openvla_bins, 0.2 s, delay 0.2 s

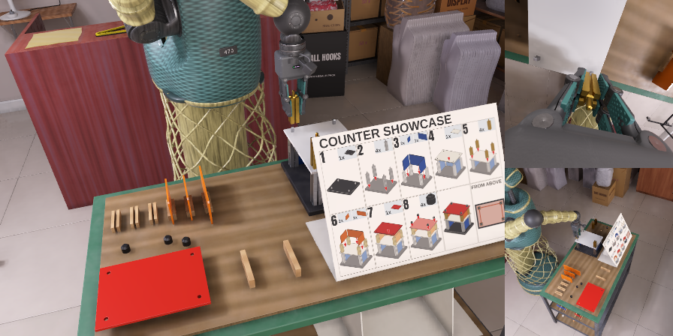R 108 -165 1121, 7 82 57, -97 19 -15, 22. Camera 1491, -8 -83 -56

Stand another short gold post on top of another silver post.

128 128 128 128 128 128 29
